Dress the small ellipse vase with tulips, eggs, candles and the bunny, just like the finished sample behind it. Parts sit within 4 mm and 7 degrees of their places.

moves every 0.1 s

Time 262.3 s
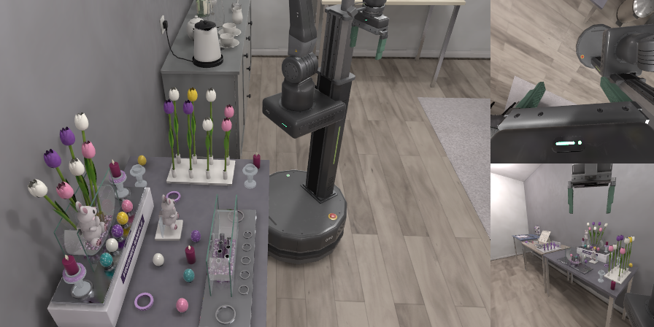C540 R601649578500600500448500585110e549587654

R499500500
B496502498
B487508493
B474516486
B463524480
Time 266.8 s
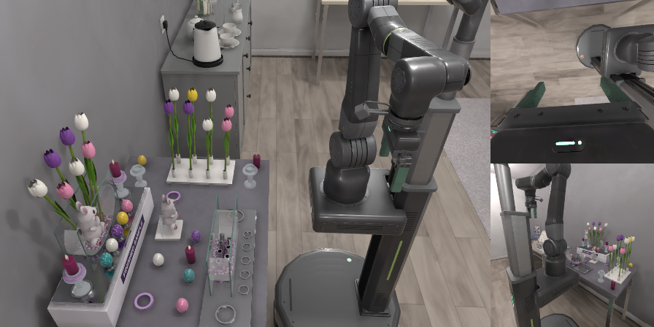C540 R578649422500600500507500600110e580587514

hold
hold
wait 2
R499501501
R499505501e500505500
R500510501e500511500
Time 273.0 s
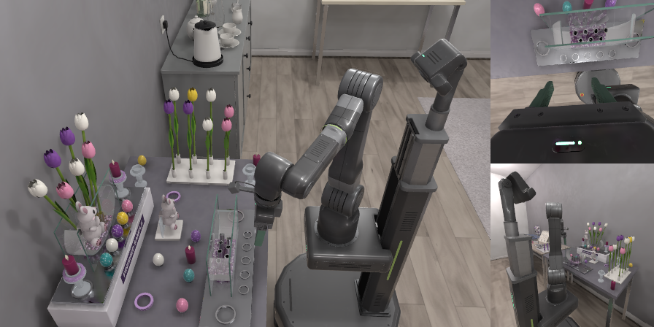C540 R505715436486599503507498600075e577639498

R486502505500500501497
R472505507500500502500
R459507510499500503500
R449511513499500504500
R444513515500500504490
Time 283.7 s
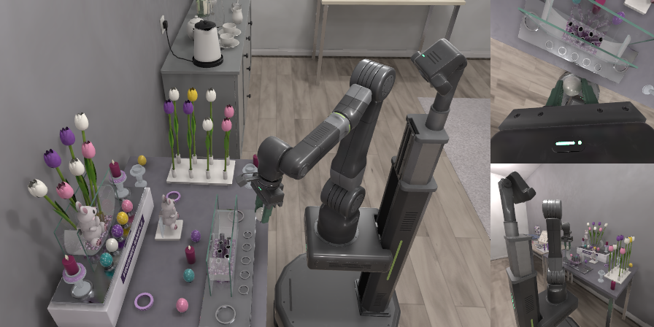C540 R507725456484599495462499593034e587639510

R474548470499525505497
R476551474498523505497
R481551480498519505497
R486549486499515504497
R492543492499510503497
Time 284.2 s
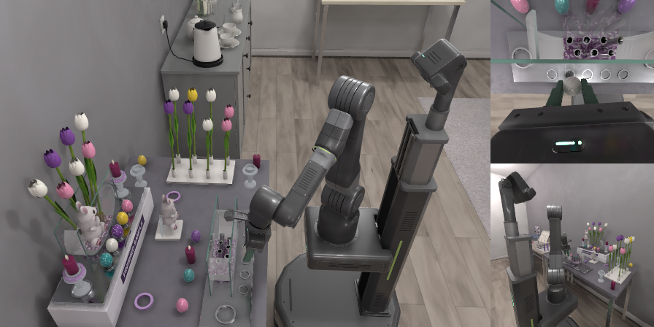C540 R495752443476597502501498600034e568641488

R495536496498506502497
R498525500498504501497
R500515501499502500497
R500506501500500500497
R500501501500500500497
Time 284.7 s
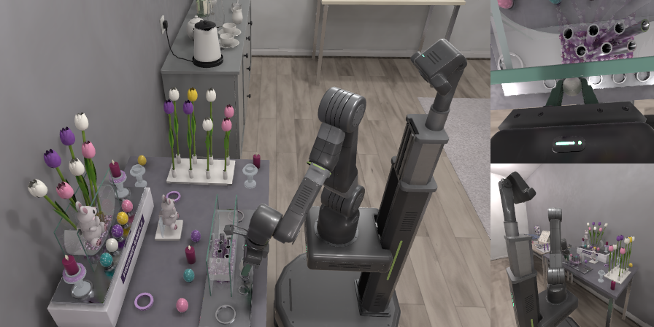C540 R494765442474597502507500600034e562643480

R500499501500500500497
R500499501500500500497
R500499500500500500497
R500499500500500500497
R500501501500500500497
R500504501500500501497
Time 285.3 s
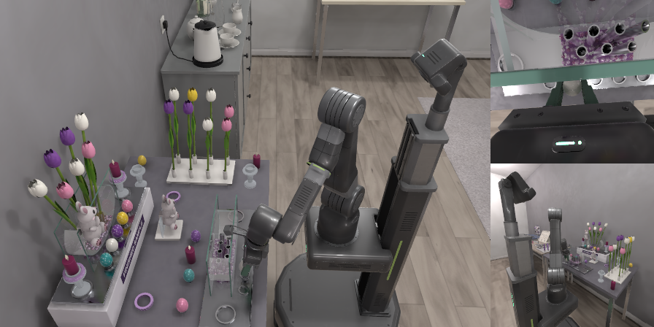C540 R494765442474597502507500600034e561644480

R499507500500500501497
R500508500500500500497
R500508501499500500497
R500506501499500500497
R500504501500500500509
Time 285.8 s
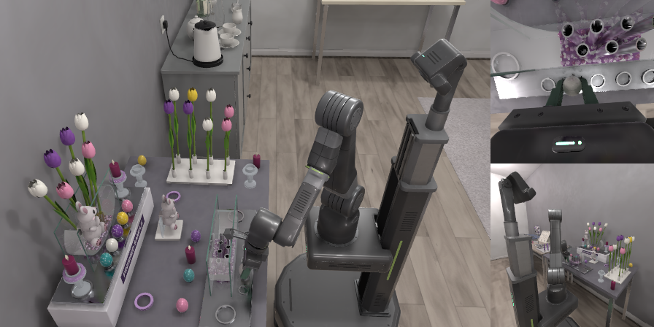C540 R494769442474596502507500600034e559645477

hold
hold
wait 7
R500500501
hold
hold
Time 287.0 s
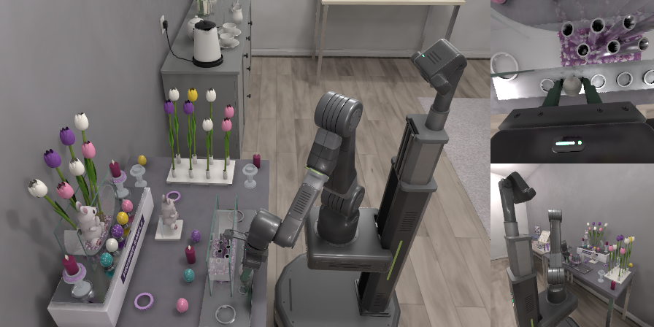C540 R494770442474596502507500600043e559645477

hold
R500492501
R500484501
R500476500
R501471498500501500500
R501464489500502500500
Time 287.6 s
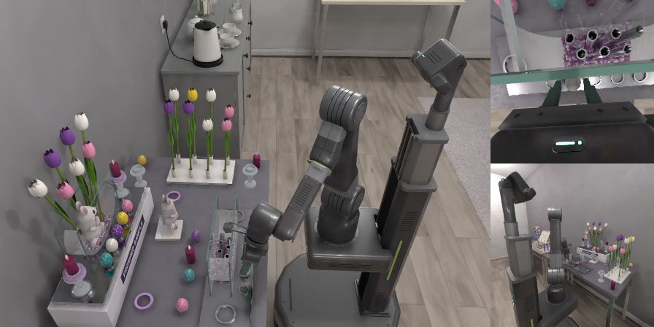C540 R494760441473596502508500600043e564643482

R501461478501504500505
R501460465501505500500
R502461455501506500508
R500464450502506500500
R496468447502507501503
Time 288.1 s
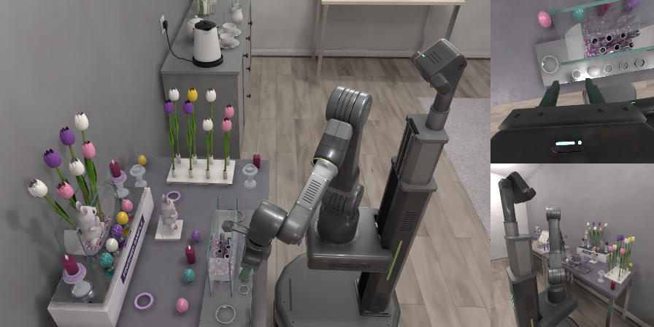C540 R494739421474596507517498598051e566643478

R488474447501508500500
R478481449500510499504
R464492457499512498500
R454502467499513498500
R448513485499513499500
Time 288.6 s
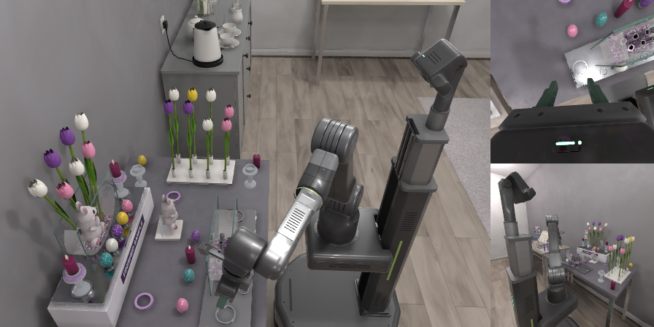C540 R482731397477597512534496594058e552655456

R449521502498511500500
R453527520498508501500
R458531531499506502500
R463534535499505502500
R469534534499505502500
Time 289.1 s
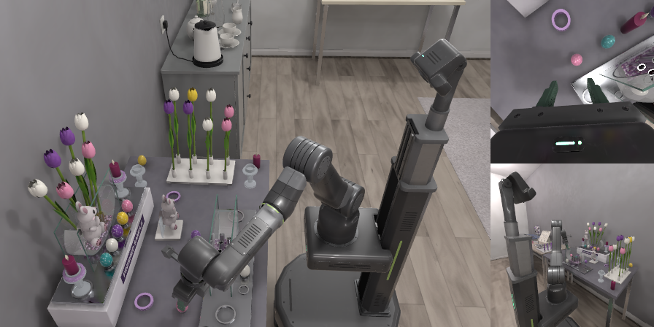C540 R454747406479597514551498586058e536663452

R477531527499504501500
R485527518499503501500
R493520510500503501500
R498513504
R501506501
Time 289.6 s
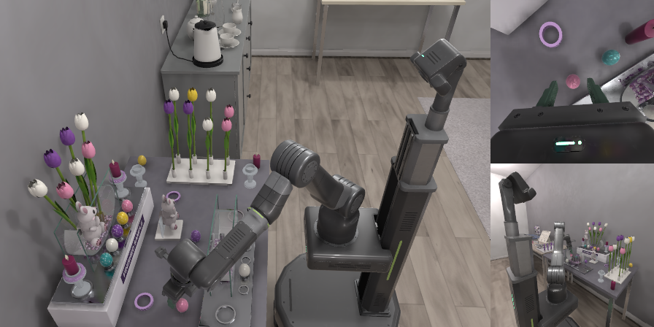C540 R447761414479597515556499583058e529667453

hold
hold
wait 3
R501498501
hold
hold
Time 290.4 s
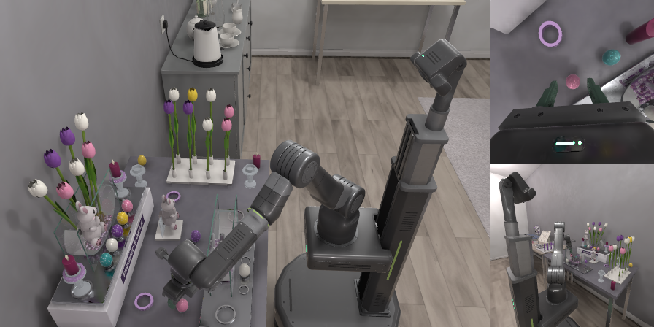C540 R447761415479597515556499583058e529667453

hold
R502505501
R502513500500500500497
R502520500
R502523501
R502518501499500501493
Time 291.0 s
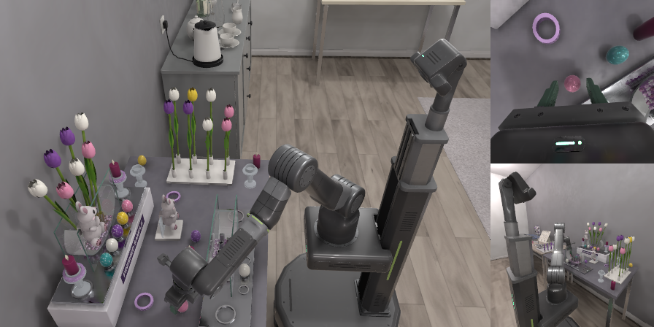C540 R447768414479597515556499583055e528669451

R501511501
R501505501
hold
hold
R501499501500500500484
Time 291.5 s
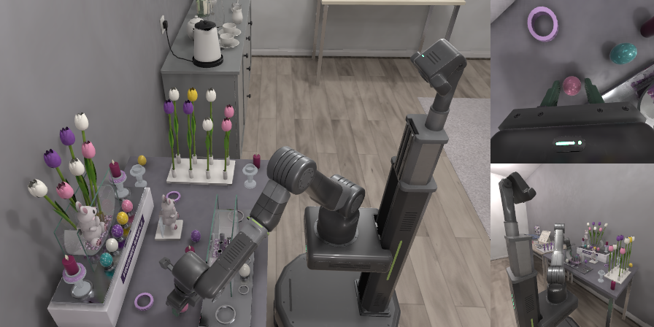C540 R447772415478597514556500583048e527670450

hold
hold
hold
R501499500500500500497
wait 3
R501491501500500500497
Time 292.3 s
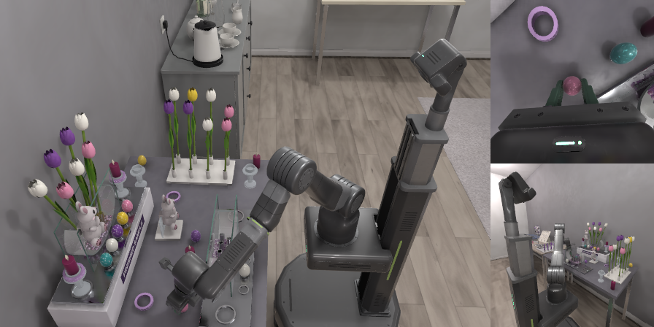C540 R447772414478597514556500583034e527670450

R501482501500500500497
R501469501500500500497
R501459501500500500497
R502454500500500500497
R503453501500500500497
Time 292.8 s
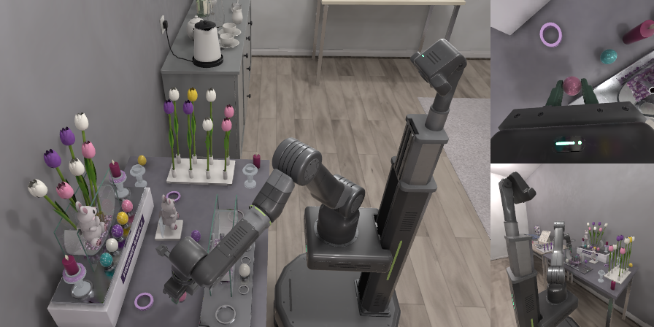C540 R448755414479597514556500583034e531665454

R505451501501499500497
R508447500501499500497
R514443500501498499497
R521441500501497498500
R532448500502496497497
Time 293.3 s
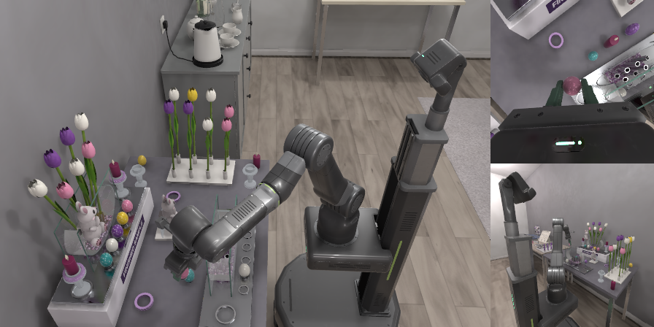C540 R454726414480597515553498585034e539658460

R542460501503495497500
R552474508503493496497
R559487516501491496500
R558500526499491497500
R554511534497490499500
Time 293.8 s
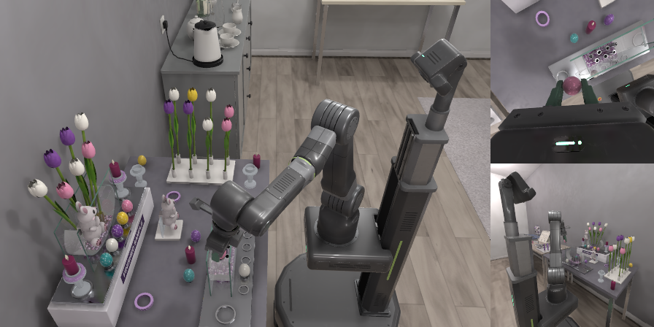C540 R481715420483597515540493591034e558646473

R547519539496490499500
R540523543496490500500
R530528548497491501500
R521532552498492501500
R511534554499493501500
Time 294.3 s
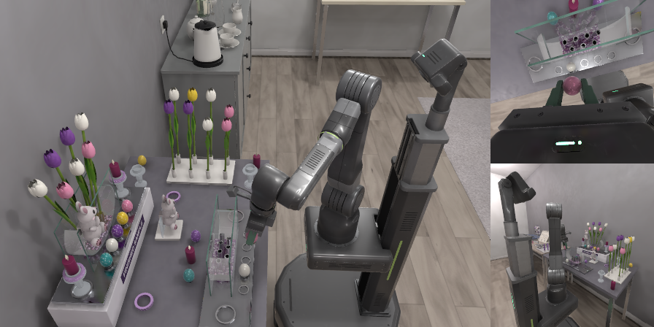C540 R501729444480598505523499597034e577639498

R502535554500494502500
R496536554500495502500
R492537552500495502500
R491538549501495502500
R491539544501496502500
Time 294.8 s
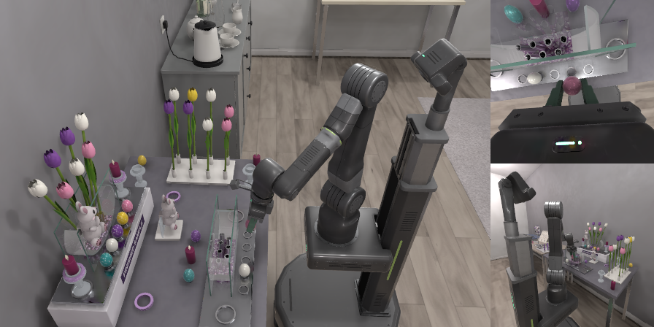C540 R499749472476597502513501599034e581639503

R493536533501496502500
R495532522501497501500
R497523511501498501500
R499515504
R500507500
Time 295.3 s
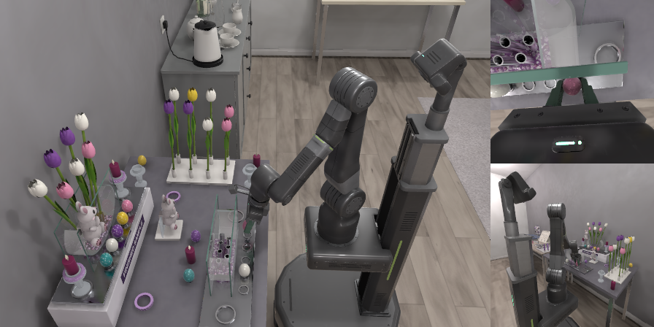C540 R497763483474597502508500600034e572639498

R500502500500500500497
R500499500500500500497
R500499500500500500497
R500500500500500500497
R500500500500500500497
R500499501500500500497
R501499501499500500497
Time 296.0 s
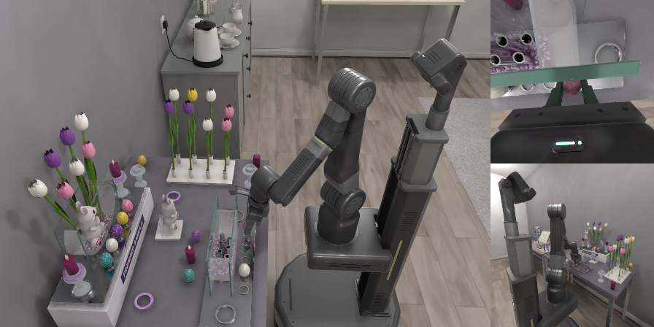C540 R497765483474597502508500600034e571640498

R501500500499500500497
R500500500
hold
R500500500500500500497
R500502500
R499506500
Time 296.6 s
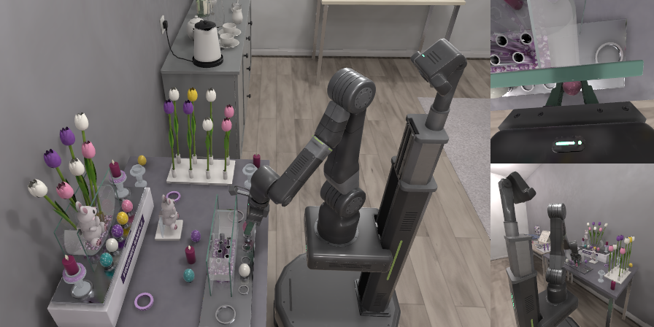C540 R497765483474597502508500600034e571640498

R499509499501500500497
R500510499501500500497
R500507500500500500509
R500503501
hold
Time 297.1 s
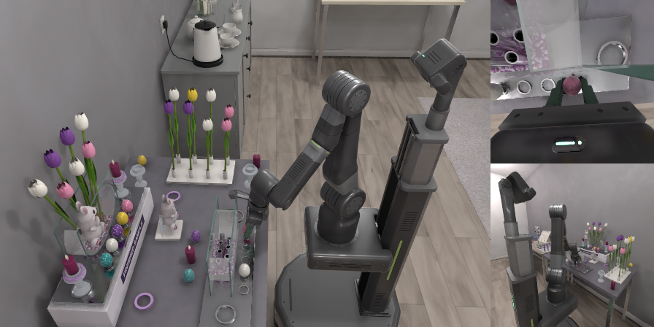C540 R497769483474597502508500600034e567640495

hold
hold
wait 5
R500501500
R499501500
hold
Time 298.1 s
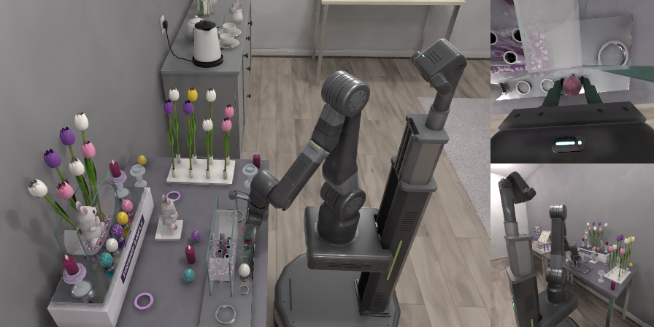C540 R496769483474597502508500600043e566640495

hold
hold
R501493500
R501485500
R500476501
R500471503500500500503
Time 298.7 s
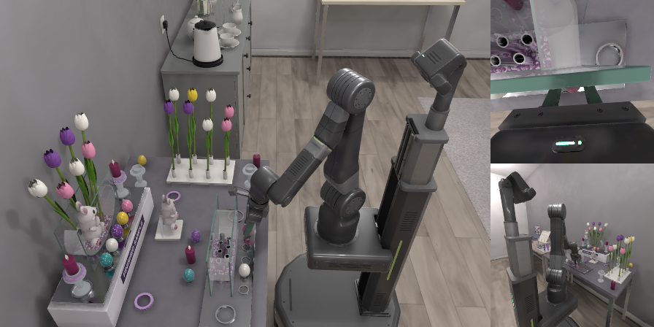C540 R496763483474597502508500600043e572639498

R502466511
R504463522500500501514
R507461535501500502500
R508462545501500502512
R507466551501500500500
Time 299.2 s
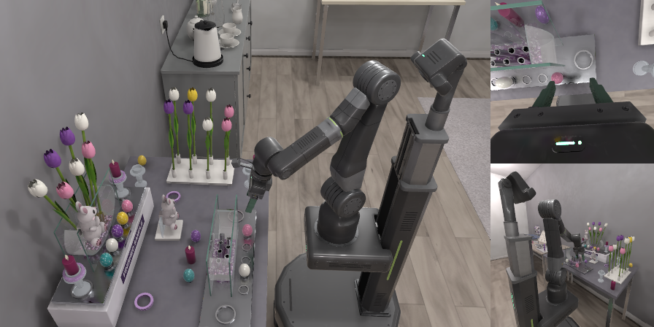C540 R499744497472596502507500600069e593640508

R505473556501500498511
R503480559501500496500
R502487561500500495500
R500497563500500494500
R499506563501501495500
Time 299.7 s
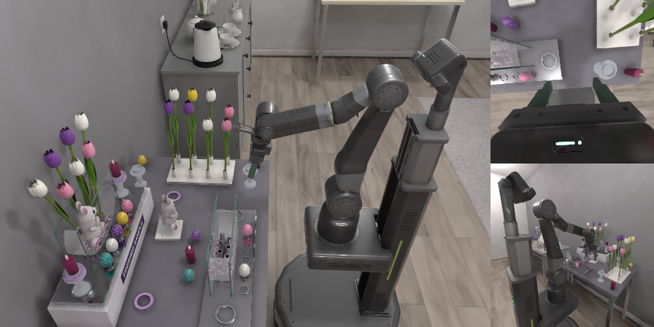C540 R501734529478598501507500600080e595640502

R498517557501501496500
R497526549500500498500
R497531536
R498531522501500499500
R500524510
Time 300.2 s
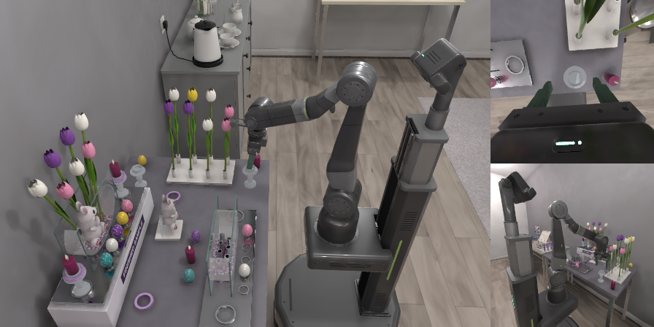C540 R501747551482598501507500600080e575639506

R500515503
R500507500
hold
hold
hold
R501506500
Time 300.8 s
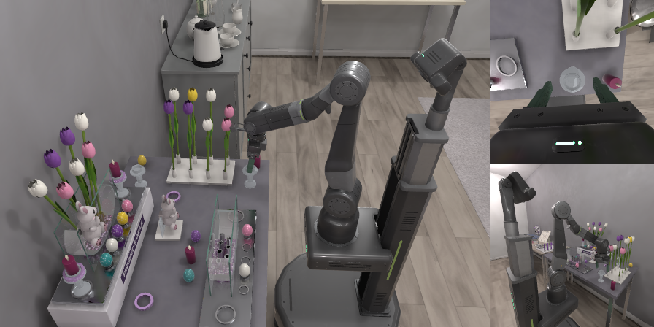C540 R500751552482598502507500600080e572639507

R501512500500500500497
R500518499
R500521499499501500500
R501518500
R501511500500500500496
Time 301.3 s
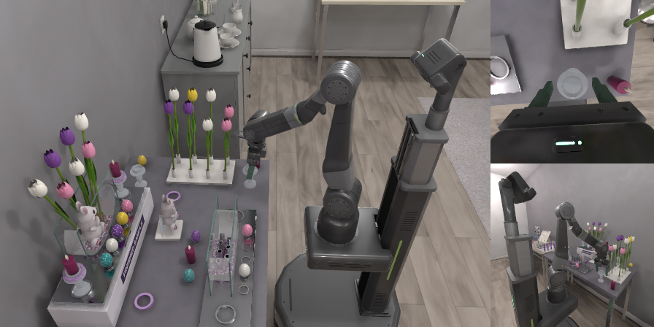C540 R500759552483598501508501600077e566640510

R501505499
hold
hold
R500499500500500500483
hold
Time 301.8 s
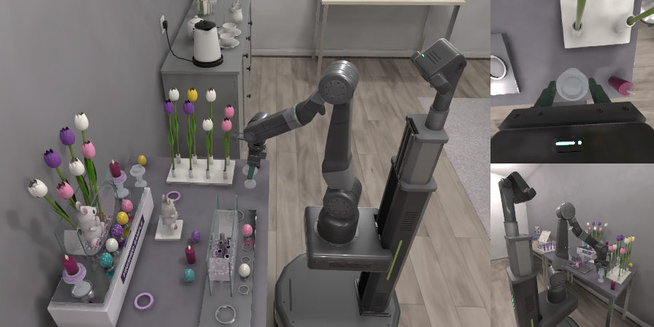C540 R501761552483598501507500600059e565640511

R500500500
hold
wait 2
R500493500501500500506
R500485499
R499472496500496500500
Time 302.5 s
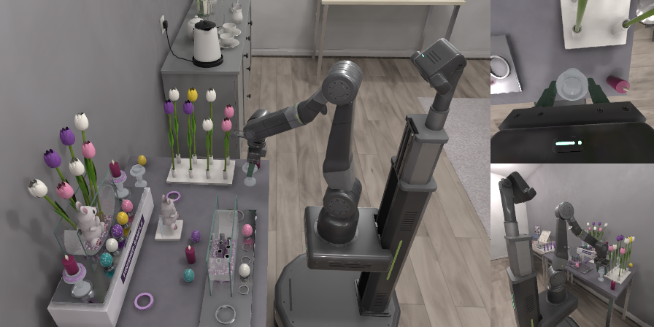C540 R501757552483599501507500600059e567640509

R498462491500491500500
R494457478501486501500
R490458464501482501500
R487468452501479500500
R485480446501477498500
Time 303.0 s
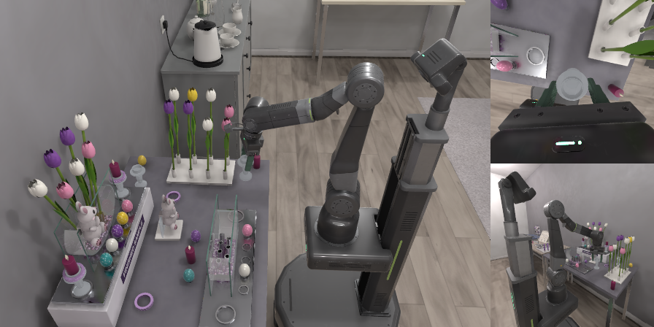C540 R496738537482598498480498598059e582639504

R483493443500476498500
R483505443499476498500
R485519448498479499500
R487528456497483500500
R491531470498487501500
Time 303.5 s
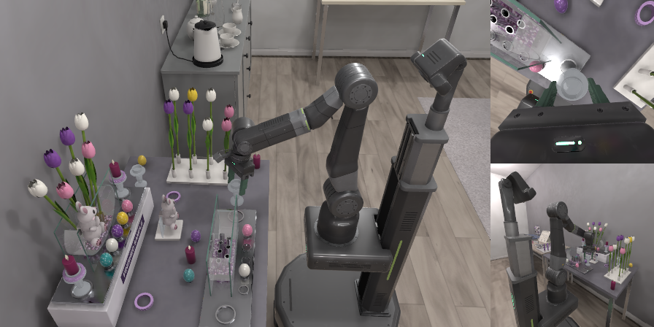C540 R487744508487599491441500581059e575639503

R495529482498490501500
R498522492499494501500
R500514498
R501506500500499500500
hold
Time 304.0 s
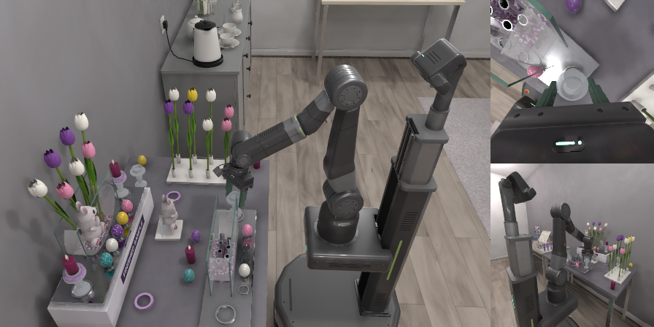C540 R486753505487599489435500576059e568640502

hold
R500499500
hold
R501502500499500500500
R501506500
R501508500
R501508500
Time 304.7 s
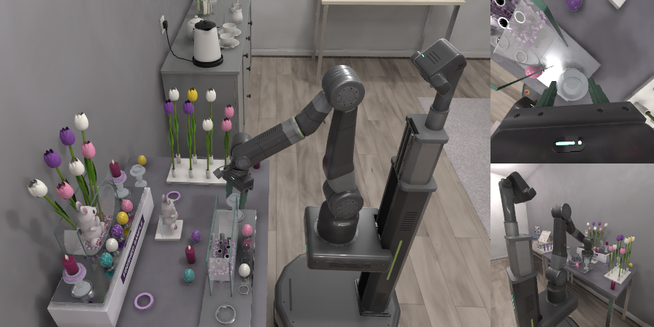C540 R487756505487598488435501576059e566640502

R501506500
R500506500500500501513
hold
hold
hold
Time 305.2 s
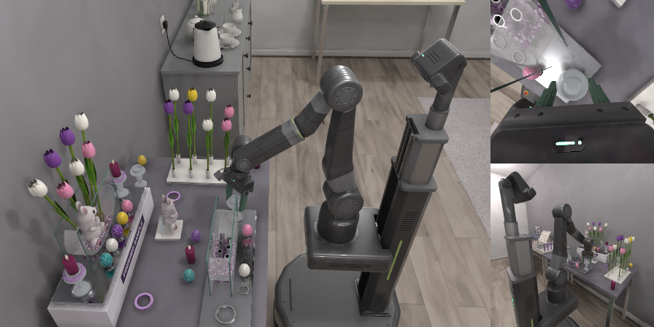C540 R486758505486598488435500576071e565640502

hold
R501500500
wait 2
R500493500
R500486500
R500477501500500499500
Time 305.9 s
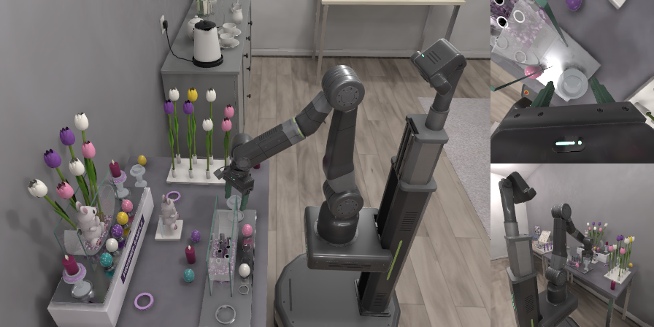C540 R487755504486598488435500576072e567640502

R496470502
R485466508501500499500
R472466514502500498503
R459473520503500497500
R451483524503500497504
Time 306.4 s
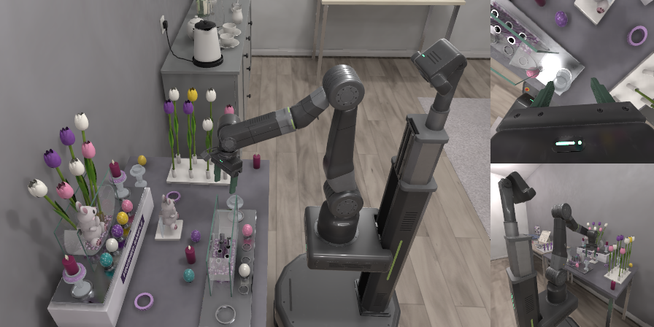C540 R475738510490599491435500576072e564640503

R447496525504500497500
R447506525504500496500
R448514525504500496500
R449520525503500497500
R452526523503500498500
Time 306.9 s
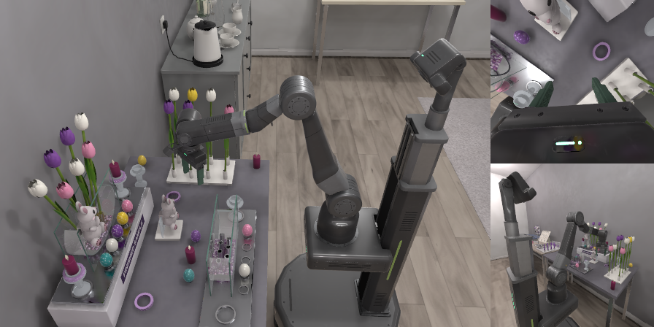C540 R447742524497600497435501576076e532651506

R455531521502500498500
R461536519
R468538516501500500500
R479535511
R488530506501500500500
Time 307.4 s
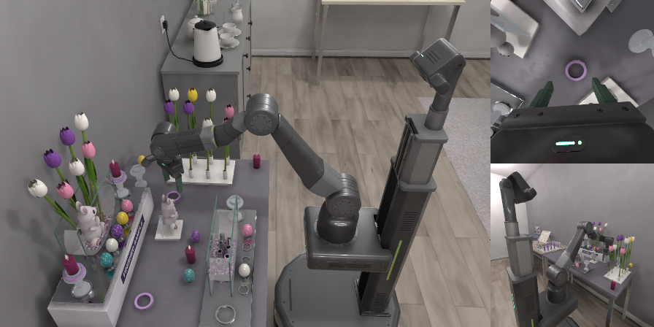C540 R428760533500600499435501576076e509667510

R495521502
R499513500
R501505500
hold
hold
